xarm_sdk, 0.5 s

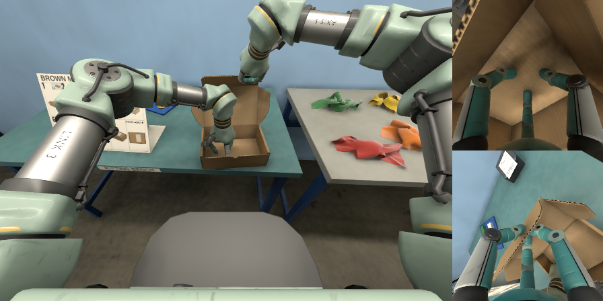R 672 -80 262, 64 5 -76, -76 -6 -65, 0, tips 0 -11 145, 5 2 145, -4 2 146. L 530 12 18, 0 -1 -100, 19 98 0, 44, tips 0 30 146, 26 -15 146, -26 -15 147. Base. Head 0 47. Camera 102 0 491, 68 0 -73, 0 -100 0
right.set_servo_cartesian([672.4, -79.6, 262.1, -139.7, -0.1, -85.4])
right.set_gripper_position(0)
right.move_thumb(0.0, -10.9, 144.8)
right.move_index(5.2, 2.2, 144.9)
right.move_middle(-4.4, 2.1, 145.8)
left.set_servo_cartesian([529.8, 12.3, 17.5, -179.7, 0.3, 169.3])
left.set_gripper_position(263)
left.move_thumb(0.0, 30.2, 146.5)
left.move_index(25.8, -14.7, 146.4)
left.move_middle(-25.9, -15.1, 146.6)
base.move(0.0, 0.0, 0.0)
head.move(0.1, 47.1)

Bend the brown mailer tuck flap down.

right.set_servo_cartesian([705.8, -77.5, 199.2, -122.4, -0.1, -85.5])
right.set_gripper_position(179)
right.move_thumb(0.0, 12.0, 130.9)
right.move_index(-22.9, -13.0, 119.4)
right.move_middle(25.7, -15.0, 117.9)
left.set_servo_cartesian([528.8, 13.6, 8.5, -179.9, -0.2, 169.2])
left.set_gripper_position(322)
left.move_thumb(0.0, 33.2, 147.7)
left.move_index(31.3, -17.5, 148.7)
left.move_middle(-29.0, -18.2, 148.5)
base.move(-0.1, -0.1, 0.0)
